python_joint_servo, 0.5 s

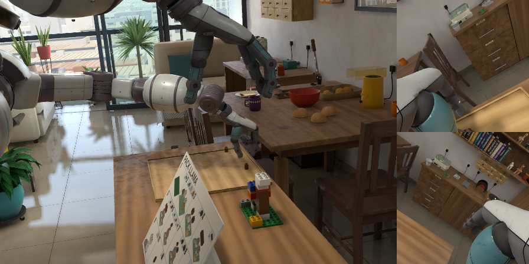R joints 17 123 22 119 102 -58 44, 603 -348 499, 0 0 -100, 100 0 0, 119, tips 21 -14 152, 30 130 154, 6 130 155. L joints 92 56 -80 84 57 -53 41, 857 393 83, 0 -1 -100, -100 -5 0, 14, tips 22 -34 153, 23 -83 155, 8 -54 93. Torso joints 491. Base. Camera 391 -1149 684, 17 94 -30, 98 -21 -7
right.servo_j([0.290, 2.151, 0.381, 2.077, 1.774, -1.005, 0.763])
right.gripper.move(0.119)
right.move_thumb(0.021, -0.014, 0.152)
right.move_index(0.030, 0.130, 0.154)
right.move_middle(0.006, 0.130, 0.155)
left.servo_j([1.604, 0.972, -1.389, 1.474, 0.995, -0.918, 0.709])
left.gripper.move(0.014)
left.move_thumb(0.022, -0.034, 0.153)
left.move_index(0.023, -0.083, 0.155)
left.move_middle(0.008, -0.054, 0.093)
torso.move(0.491)
base.move(0.000, 0.000, 0.000)

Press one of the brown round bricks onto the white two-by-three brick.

left.servo_j([1.582, 0.973, -1.386, 1.443, 0.992, -0.886, 0.693])
left.gripper.move(0.015)
left.move_middle(0.008, -0.054, 0.094)
